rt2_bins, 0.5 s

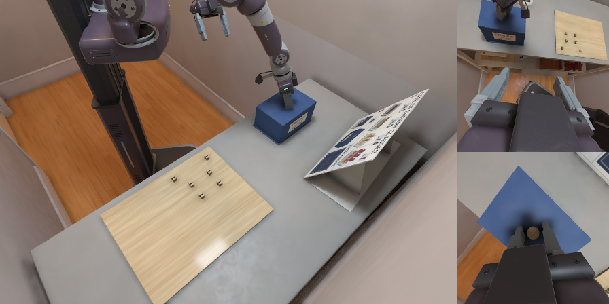R 578 -207 127, 32 -2 -95, -6 -100 0, 40. L 317 9 301, 22 -65 -73, -90 -43 11, 94. Base. Camera 226 -984 845, 9 61 -79, 99 -13 1

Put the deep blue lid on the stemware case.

0 122 128 160 128 128 128 147 128 128 128 128 128 128 0 128 128 128
